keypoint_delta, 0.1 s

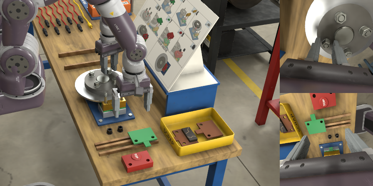R 24 909 1153, 0 100 0, -93 0 -36, 94. L -63 968 1470, 0 100 0, -81 0 -59, 32. Base. Camera 1070, 3 59 81, 100 -6 0

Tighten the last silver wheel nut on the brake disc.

R500500500 L500500500527500516472500483 B500500500
